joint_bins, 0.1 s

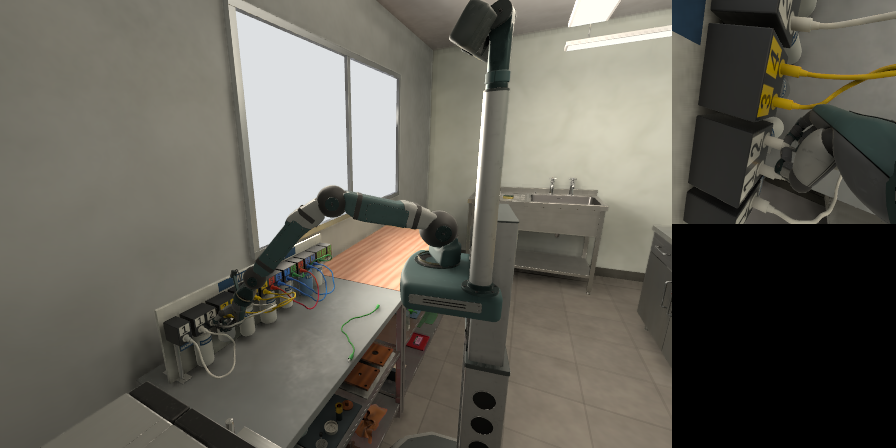R joints -21 67 72 8 148, 752 277 176, 69 61 -39, -7 -48 -87, 0, tips 16 43 102, 18 58 107, 6 45 63. Torso joints 794. Base. Camera -6 1002 768, 37 -90 -25, -93 -37 -4

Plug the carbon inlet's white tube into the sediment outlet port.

128 128 129 127 128 0 128 128 128 128 128 128 128 128 128 128 128 128 128
